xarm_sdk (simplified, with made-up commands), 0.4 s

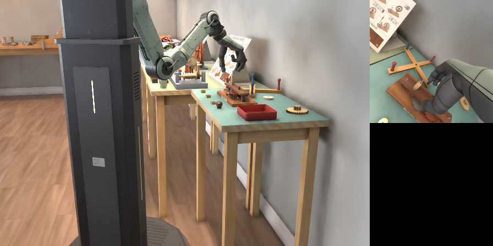R 542 -348 950, 0 0 -100, 55 -84 0, 56, tips 20 19 149, 31 94 150, 8 93 150, -14 48 80. Base. Camera -1243 -601 1216, 92 25 -29, 26 -97 -1
arm.set_servo_cartesian([542.0, -347.6, 950.2, 179.9, 0.0, 33.2])
arm.set_gripper_position(410)
arm.move_thumb(19.7, 18.8, 148.7)
arm.move_index(30.7, 93.7, 150.2)
arm.move_middle(8.1, 93.1, 150.0)
arm.move_ring(-13.5, 48.4, 79.8)
base.move(0.0, 0.0, 0.0)

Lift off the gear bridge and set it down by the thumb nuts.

arm.set_servo_cartesian([524.2, -374.6, 891.3, 179.9, 0.1, 24.9])
arm.set_gripper_position(414)
arm.move_thumb(19.9, 18.3, 148.8)
arm.move_middle(8.1, 93.4, 150.1)
arm.move_ring(-13.5, 48.0, 79.1)
base.move(-0.1, 0.0, 0.0)
